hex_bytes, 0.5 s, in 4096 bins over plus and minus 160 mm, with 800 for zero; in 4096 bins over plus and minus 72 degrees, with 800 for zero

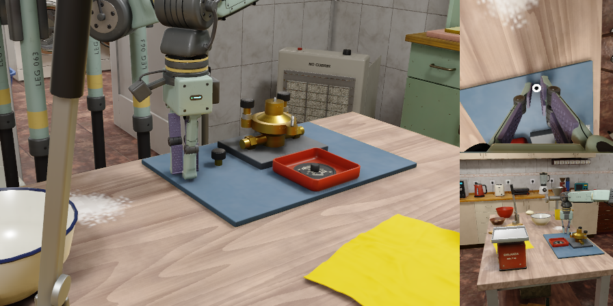R -60 341 823, 0 100 0, -38 0 93, 14. Camera 371, 1 36 93, 100 -2 0

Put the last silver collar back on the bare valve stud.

803802754800800800EAE
